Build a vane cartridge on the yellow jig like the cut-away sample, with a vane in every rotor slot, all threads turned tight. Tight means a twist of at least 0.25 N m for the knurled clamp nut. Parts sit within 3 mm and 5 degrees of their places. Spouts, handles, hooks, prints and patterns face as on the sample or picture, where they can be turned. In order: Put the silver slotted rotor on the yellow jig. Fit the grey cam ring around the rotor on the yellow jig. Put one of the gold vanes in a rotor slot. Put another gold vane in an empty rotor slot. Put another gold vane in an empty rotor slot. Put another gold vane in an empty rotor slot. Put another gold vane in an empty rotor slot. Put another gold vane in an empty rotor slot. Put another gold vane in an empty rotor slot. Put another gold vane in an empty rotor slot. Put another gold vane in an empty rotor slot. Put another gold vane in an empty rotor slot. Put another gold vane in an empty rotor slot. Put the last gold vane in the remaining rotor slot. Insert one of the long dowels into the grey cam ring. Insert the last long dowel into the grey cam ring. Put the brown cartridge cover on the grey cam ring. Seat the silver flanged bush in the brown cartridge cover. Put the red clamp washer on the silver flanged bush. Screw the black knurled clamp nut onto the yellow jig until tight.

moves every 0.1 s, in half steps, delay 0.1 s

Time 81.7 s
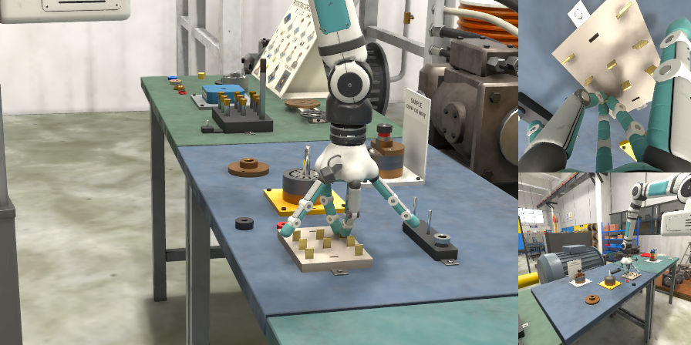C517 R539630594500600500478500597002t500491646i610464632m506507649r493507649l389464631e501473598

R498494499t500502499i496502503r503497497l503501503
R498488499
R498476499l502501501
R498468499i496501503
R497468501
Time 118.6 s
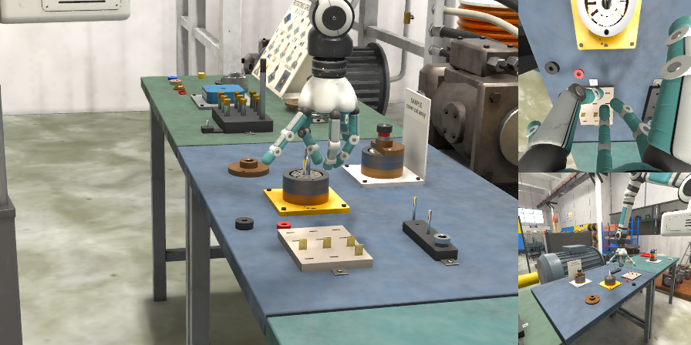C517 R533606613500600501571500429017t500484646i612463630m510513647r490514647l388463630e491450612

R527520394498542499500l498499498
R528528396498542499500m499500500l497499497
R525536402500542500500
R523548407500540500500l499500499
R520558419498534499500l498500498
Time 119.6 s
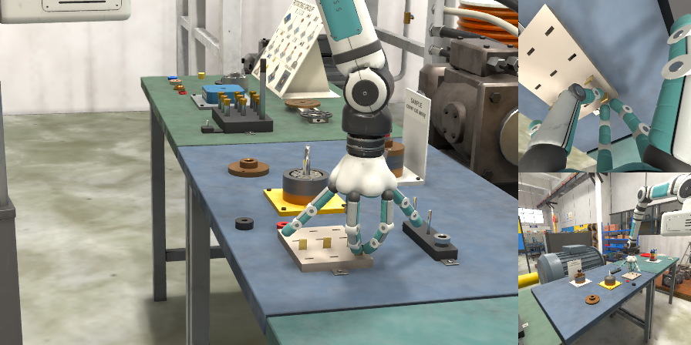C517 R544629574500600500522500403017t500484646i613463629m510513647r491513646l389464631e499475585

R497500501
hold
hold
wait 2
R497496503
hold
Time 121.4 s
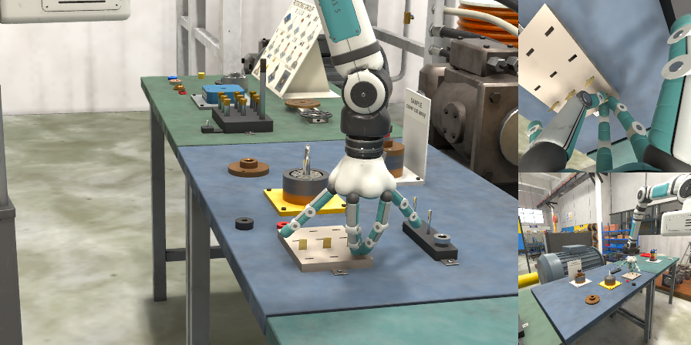C517 R544629574500600500523500403003t500492648i613463629m507508650r493508649l388464630e499476586

Rt500504497i497501503r504497495l502501502
R499498502i496501504r503498495l503501503
R499494502i495502504l502501502
R497486501i494502505
R497476501t500503498i494502505m497497497l502500501
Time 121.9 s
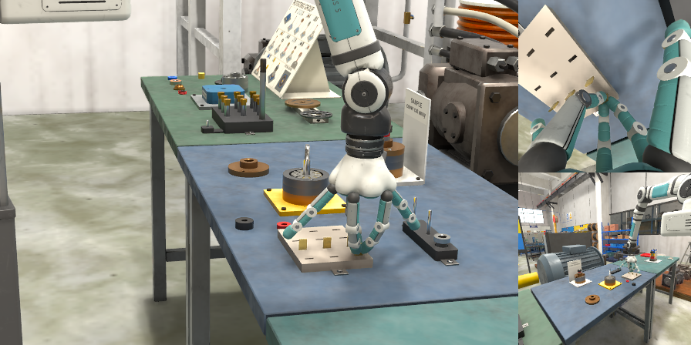C517 R544629574500600500523500403003t500491647i608465633m506507648r493508648l392465633e499475586

R498468499
R498468499i496501503
R497474501l504501503
R497484501l505502504
R500490500
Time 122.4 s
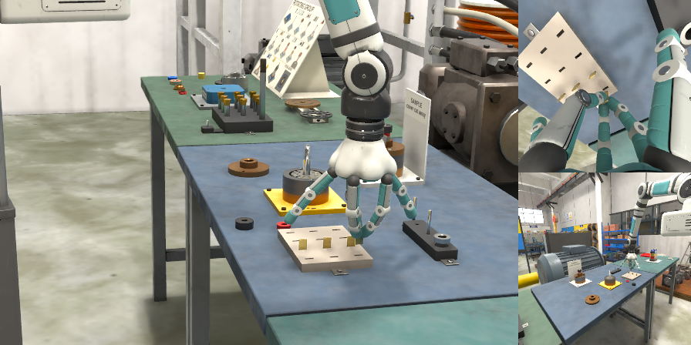C517 R543622574500600500523500403003t500492646i602467638m506507647r493508647l395466636e498470586

hold
hold
hold
R496498505
R493494512500498500500
R489488530500494500500
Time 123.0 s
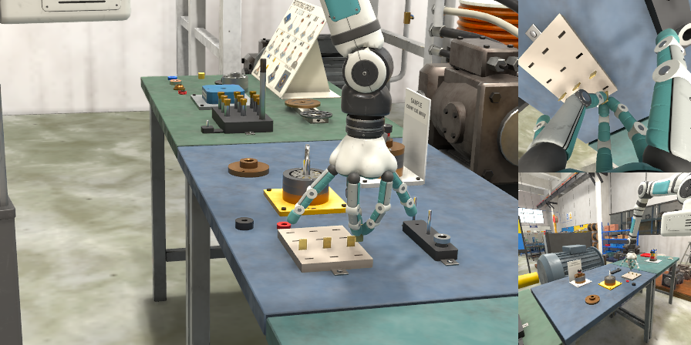C517 R543622575500600500523500403003t500492646i602467638m506507647r493508647l398467638e497469587

R483484549500490500500
R476478570500486500500
R470474583500484500500
R469472591500482500500
R468472593500482500500
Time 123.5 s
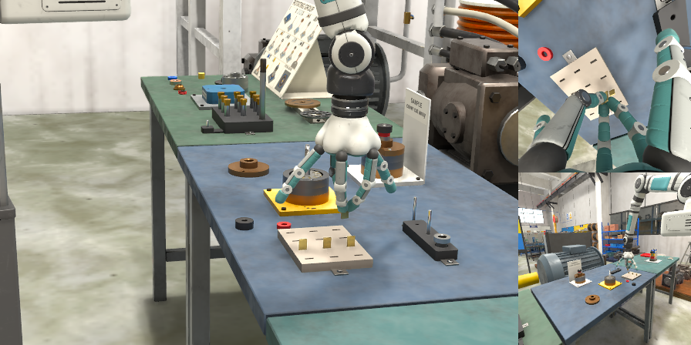C517 R538616592500600500534500406003t500492646i602467638m506507647r493508647l398467638e496462596

R470474594500482500500
R468476593502480501500
R468476593502480501500
R467478595500482500500
R469482596500482500500
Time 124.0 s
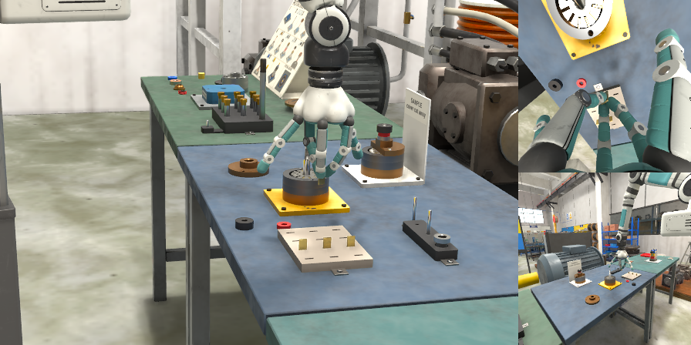C517 R530610618500600500551500414003t500492646i602467638m506507647r493508647l398467638e493453613

R470486594502480501500
R470494589502482501500
R471502581502484501500
R480516557502488501500
R488526532503492499500
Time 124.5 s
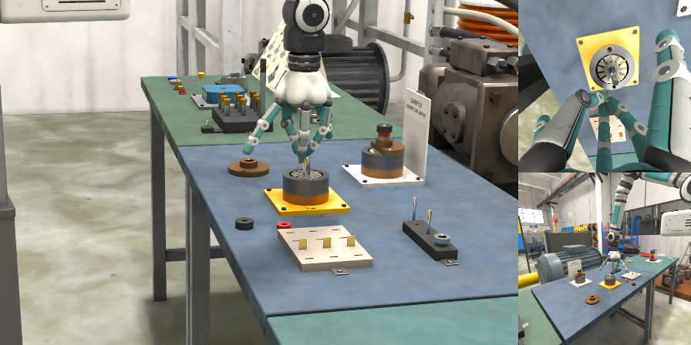C517 R522609643500600500564500423003t500492646i602467638m506507647r493508647l398467638e488450630

R494524513
R499512502
R499504497
R499500497500500500500
hold
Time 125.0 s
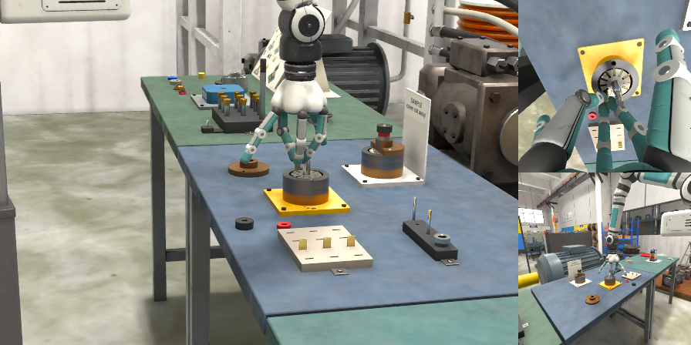C517 R521613645500600500566500425003t500492646i602467638m506507647r493508647l398467638e489454633

R499498497
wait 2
R500498496
hold
R500498496
hold
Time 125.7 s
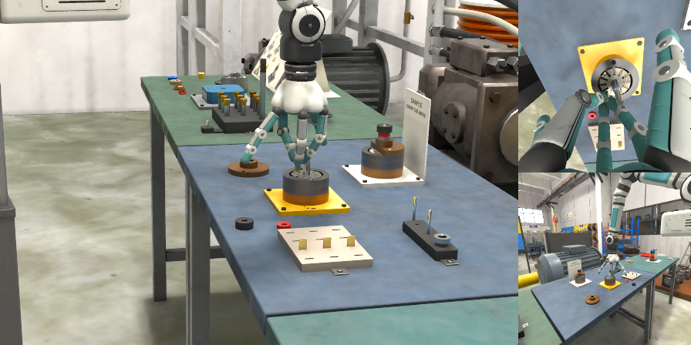C517 R521613645500600500566500425003t500492646i602467638m506507647r493508647l398467638e489454633

hold
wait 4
R498506499
R498514499
R499514497
R499512497
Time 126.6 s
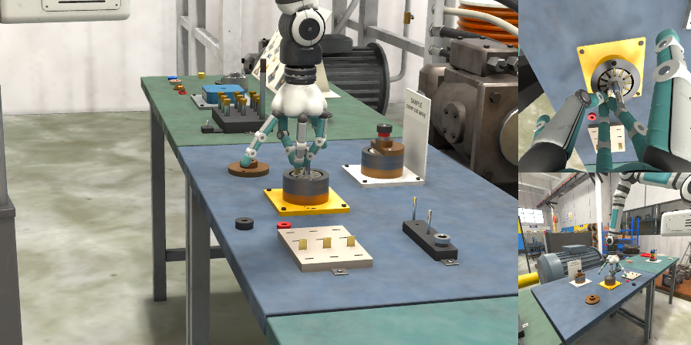C517 R521615645500600500566500425003t500492646i602467638m506507647r493508647l398467638e490456634

R499512497
R500512500
R500512500
R499510497
hold
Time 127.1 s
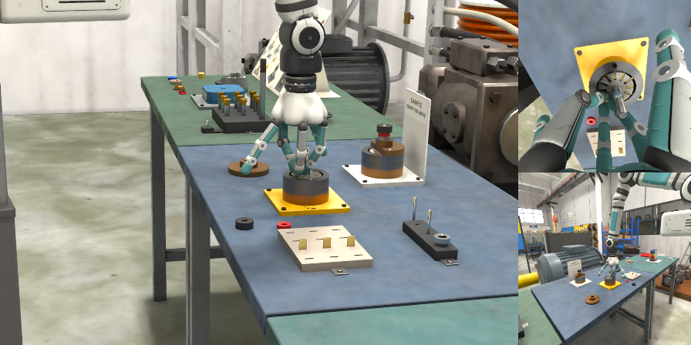C517 R522619645500600500566500425003t500492646i602467638m506507647r493508647l398467638e491459634

hold
hold
Rt500502499m498498499r502498499
R498496499t500499500m500499500r500499500
Rm500501500r500501500
Rt500499500m500501500r500501500
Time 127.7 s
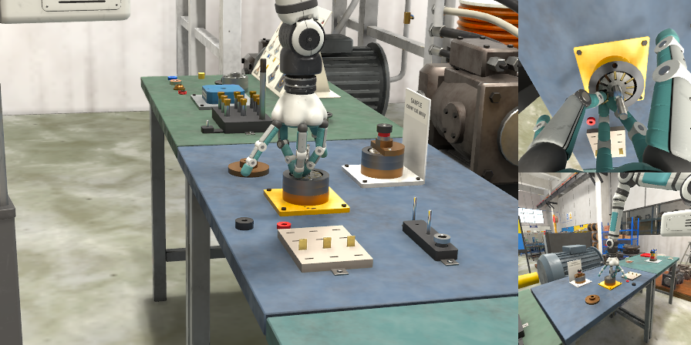C517 R522619645500600500566500425004t500491646i602467638m507508648r493508648l398467638e492459634

R499494497t500499500m501501500r499501500
R500486496m501501500r499501500
R498472488500502500500t500495500i503499498m503504499r498504499l497499498
R498462475500506500500t500494500i507498495m503505499r498505499l493498495
R499460447500512500500i508497494l492497493
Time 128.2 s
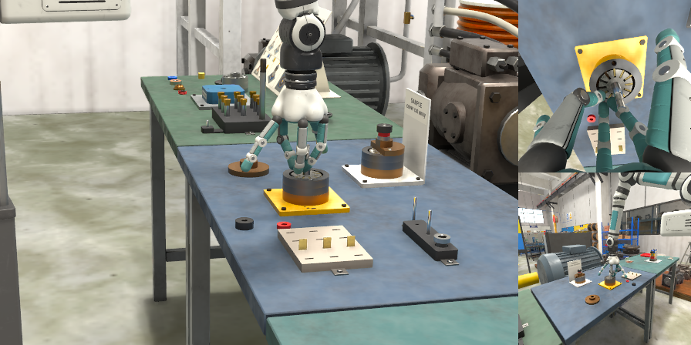C517 R522616644500600500566500425008t500488647i602467638m508509647r491510648l398467638e490457633

R498468420500516500500i507498494m501502500r499502500l493498494
R498480403500520500500m500501500
R501490398500522500500i503499497l497499498
R499498397500522500500i503499497l496499496
R497502396500522500500i503499497
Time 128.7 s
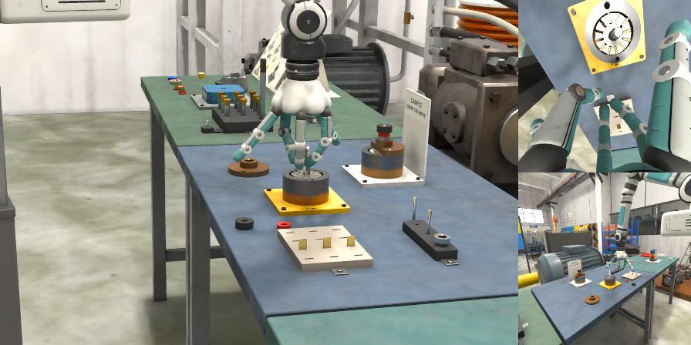C517 R522609623500600500553500415017t500484647i610464632m510513646r490513647l390464632e490450618

R496510398500522500500
R498516399498520499500i503499497
R499522402497520501500
R498530403499520502500
R499544412498518499500
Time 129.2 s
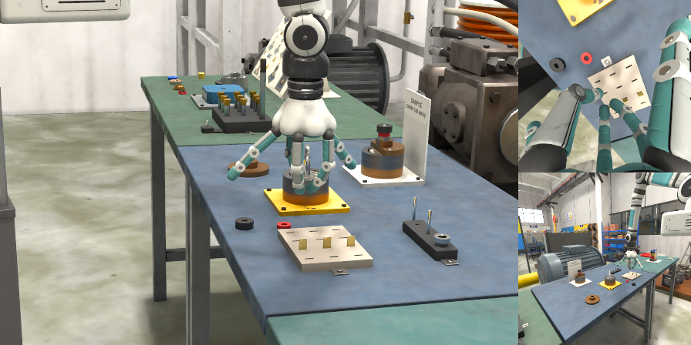C517 R521613596500600500535500406017t500484647i611464631m510513646r490513647l387464629e492453599

R498556425498516499500
R497558453498512499500
R497554477
R499536493
R498516499
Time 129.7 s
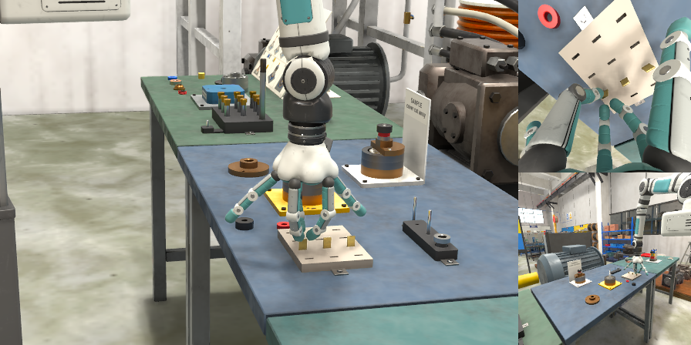C517 R521627579500600500523500403017t500484647i611464631m510513646r490513647l387464629e496466586

R497504501
hold
hold
hold
hold
R498498504
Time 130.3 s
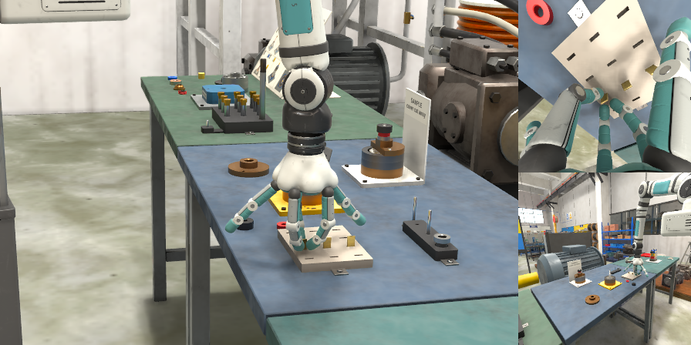C517 R521630579500600500523500403017t500484647i611464631m510513646r490513647l387464629e497468585

hold
hold
hold
Rt500503500m498498500r503497500
Rt500505500m497496500r504496500
Rt500505500r504495500
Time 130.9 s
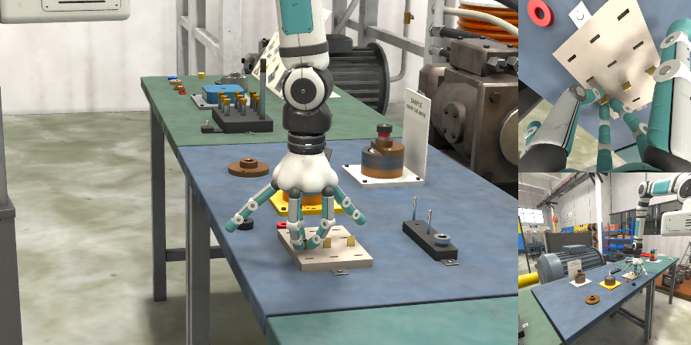C517 R521630579500600500523500403014t500485647i611464631m509513647r491512647l387464629e497468586

R497498501t500505500m497496500r504495499
Rt500505500m497496500r504495500
Rt500505500m496496500r505494502
Rt500502500m495495502
Rt500502498m496496499r504495496
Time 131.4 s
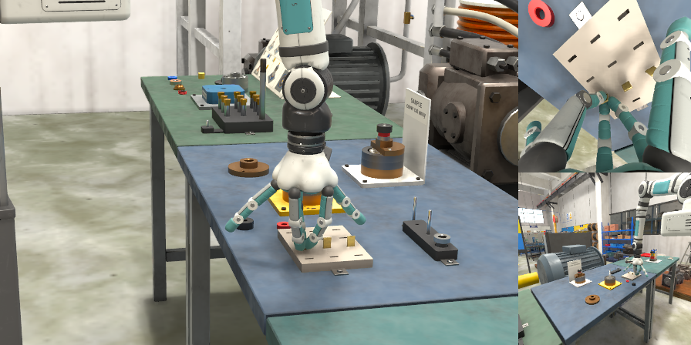C517 R521630579500600500523500403004t500491647i611464631m507508648r494508651l387464629e497468586

Rt500504497i499500500m496496495r505494493l504501503
Ri498501502l505501504
Ri498501502l505501504
R497494501i499500501l503501503
R498486499i499500501l503501503
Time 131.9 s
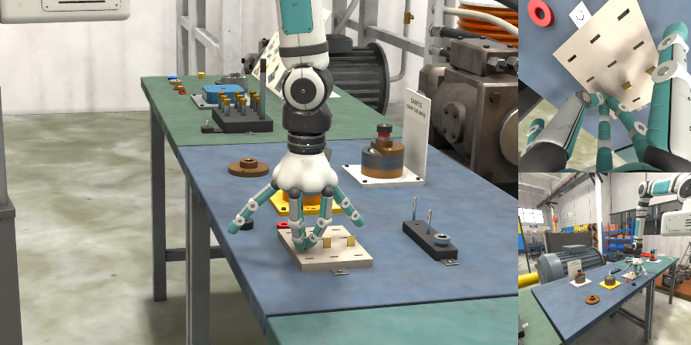C517 R521630579500600500523500403003t500491647i608465634m507507647r494507648l392465633e497468586

R498476499l504502503
R497470501l505502504
R497468501
R498472499
R498484499
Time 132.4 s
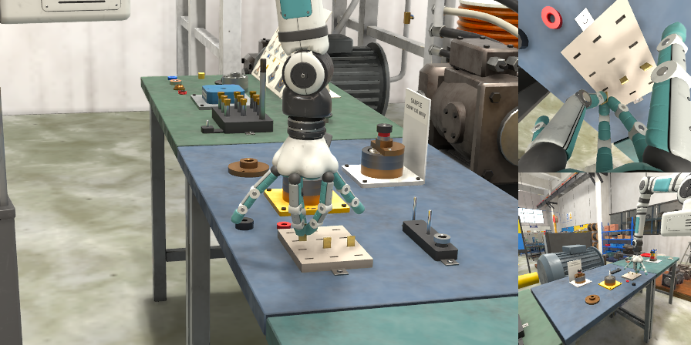C517 R521623579500600500523500403002t500491647i607465634m507507647r494507648l397467637e495463586

R500492500l501500501
hold
hold
hold
R496498505l499500499
R496496514
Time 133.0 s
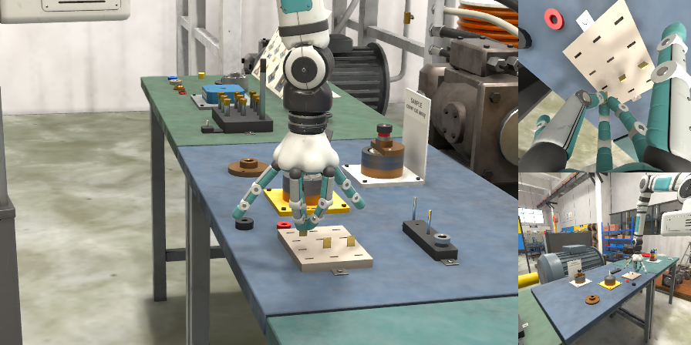C517 R521622579500600500523500403002t500491647i607465634m507507647r494507648l398467638e494461587

R497490536l500500499
R499484558l501500500
R497480582
R497476597
R496476605
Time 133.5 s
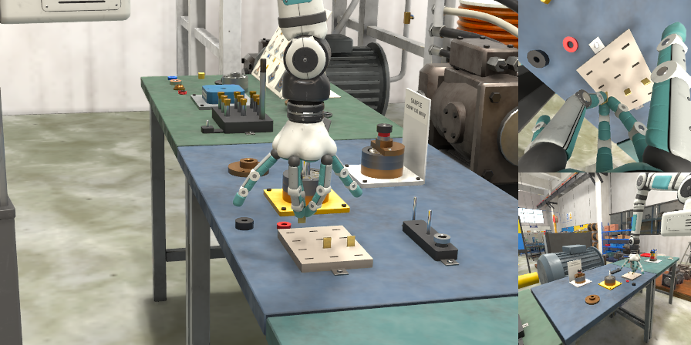C517 R521619592500600499523499403002t500491647i607465634m507507647r494507648l399467638e495458596

R496476605
R496478605502498501500
R496478605
R496480605
R496482605
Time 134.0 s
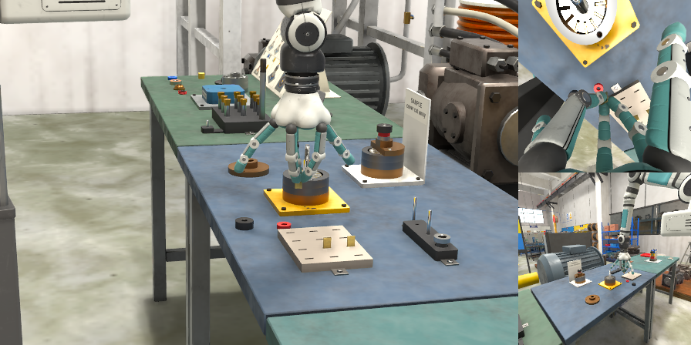C517 R521613621500600499524499403002t500491647i607465634m507507647r494507648l399467638e492452617

R498486600
R498492591
R497504566
R498512540503498499500
R500514515
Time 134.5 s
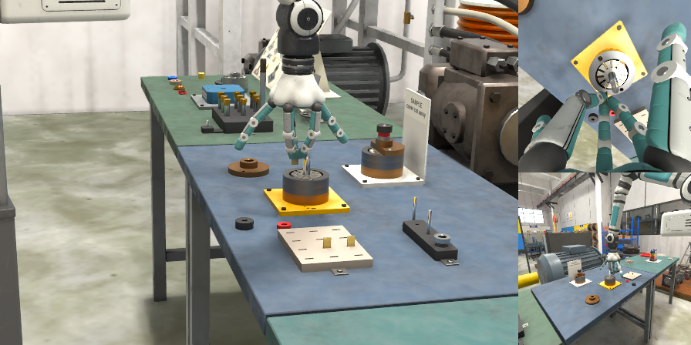C517 R520611646500600499524499403002t500491647i607465634m507507647r494507648l399467638e488452634

R499510502
R499504497
R499500497
hold
hold
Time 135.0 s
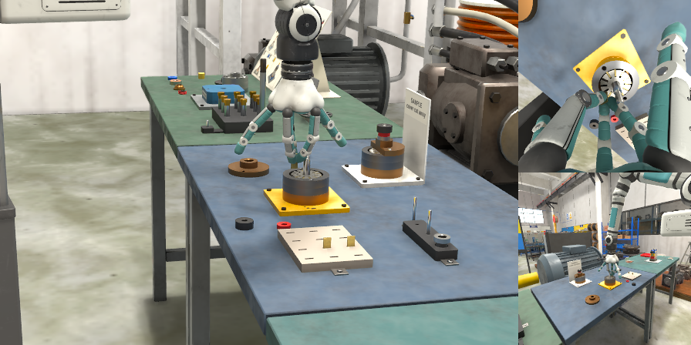C517 R520613648500600500524500403002t500491647i607465634m507507647r494507648l399467638e488454636

hold
hold
R500498496
hold
R500498496
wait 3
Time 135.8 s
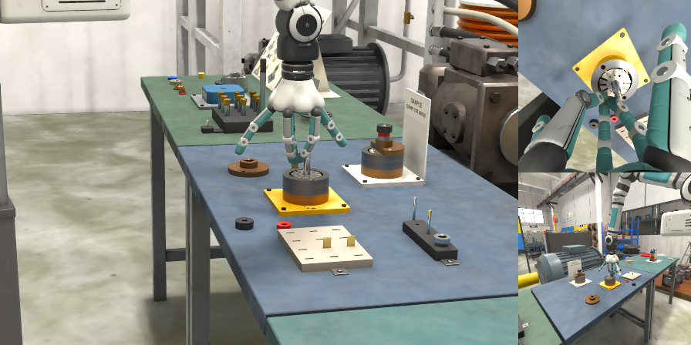C517 R520613648500600500524500403002t500491647i607465634m507507647r494507648l399467638e488454635

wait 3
R498506499
R499514497
R499514497
R499510497
R498510499
R501512498
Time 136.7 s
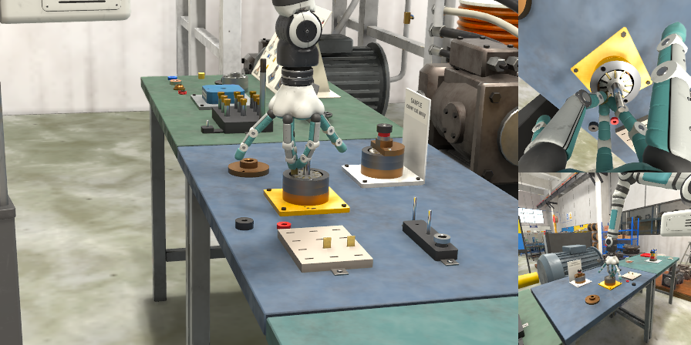C517 R520616648500600500524500403002t500491647i607465634m507507647r494507648l399467638e490457636

R501512498
R499510497
hold
hold
hold
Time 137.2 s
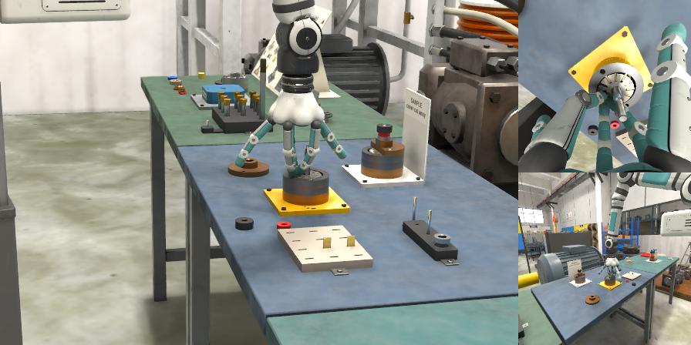C517 R520619648500600500524500403002t500491647i607465634m507507647r494507648l399467638e491460636

Rt500502499m498499499r502498498
Rt500501500m500499500r500499500
Rt500499500m500501500r500501500
R498496499m500501500r500501500
R498492499t500499499m500501499r499501499
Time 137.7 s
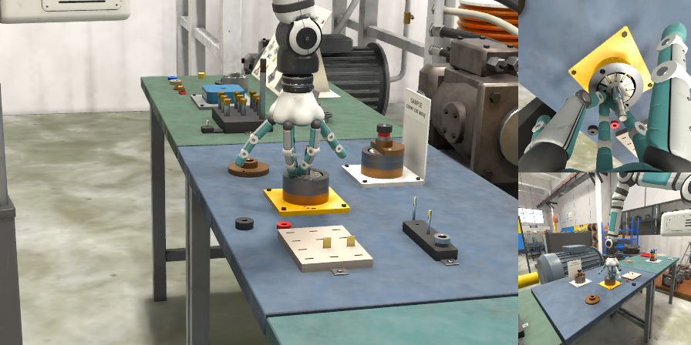C517 R520619648500600500524500403005t500490647i607465634m508508648r493508649l399467638e491460636

R499484497t500498499m501501499r499501499
R499466497t500495500m503504500r497504500l499500500
R501444494t500494500i503499497m503505500r496506499l494498496
R503428477i504499496m502504500r497505499l492497494
R505424454m500502500r499503499l492497494
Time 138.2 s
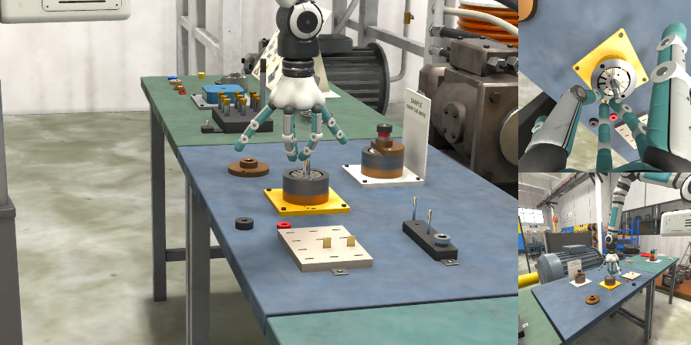C517 R521610647501600500524500403015t500485646i608465634m510512647r490512647l395466636e488453635

R510440428r500501500l494498495
R514462408499502502500
R515486400l498500498
R516502398
R516516398l499500499
